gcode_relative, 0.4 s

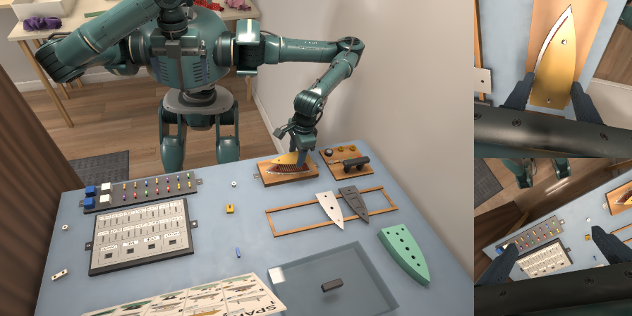R 286 38 339, 0 0 -100, 0 100 0, 110. L 315 378 73, 1 0 -100, -97 -26 -1, 55. Base. Camera 931 204 743, -67 -2 -74, -3 100 0

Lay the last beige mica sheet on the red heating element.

T2 G91 G1 X0.0 Y-0.1 Z-29.6 A0.0 B0.0 C0.0 S49.1
